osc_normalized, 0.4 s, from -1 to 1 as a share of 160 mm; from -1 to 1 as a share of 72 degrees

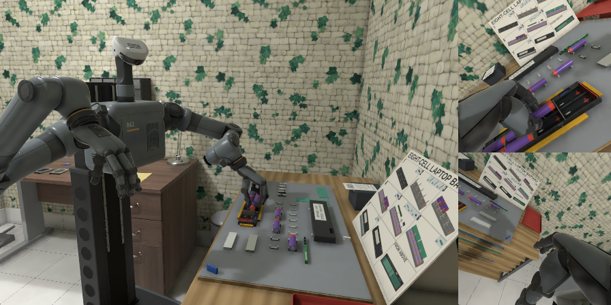R 399 -404 237, 0 -1 -100, 100 -1 0, 96, tips 17 -13 122, 29 106 123, 6 107 125, -18 107 121. L 540 90 42, 2 -6 -100, -97 -26 0, 13, tips 17 -34 123, 25 -63 124, 6 -63 124, -14 -43 56. Base. Camera 923 -881 461, -43 87 -22, 89 45 2

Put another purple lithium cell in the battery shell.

[0.000, 0.000, 0.000, 0.000, 0.000, 0.000, -1.00, 0.000, 0.000, 0.000, 0.000, 0.000, 0.000, 0.000, 0.000, 0.000, 0.000, 0.000, 0.000, 0.003, -0.005, -0.039, 0.042, 0.008, -0.001, 1.00, -0.012, 0.080, 0.033, 0.006, -0.043, 0.017, 0.000, -0.040, 0.023, 0.000, 0.000, 0.000, 0.000, 0.000, 0.000]
